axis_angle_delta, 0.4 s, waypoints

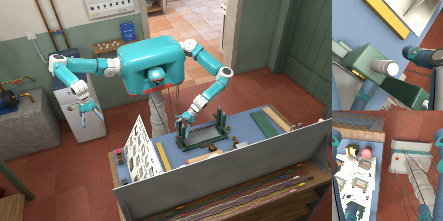R 328 -466 329, -1 1 -100, -77 64 2, 126, tips 0 -73 123, 72 0 123, 0 72 123, -72 0 123. L 467 18 161, -1 -63 -78, -3 -77 63, 50, tips 0 32 123, 93 0 111, 0 -31 123, -95 0 110. Base. Camera 1474 -334 1292, -71 20 -67, 34 94 -8

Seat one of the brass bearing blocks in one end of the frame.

right position: 0.0 0.0 0.0; index: 0.0 0.0 0.0; ring: 0.0 0.0 0.0
left position: 0.0 0.7 -2.5; rotation: -1.00 0.04 0.00 10.8; gripper: 5.1; thumb: 0.0 0.0 0.0; index: 0.1 0.0 -0.1; middle: 0.0 -0.1 0.0; ring: -0.1 0.0 -0.1
base: 0.0 0.0 0.0
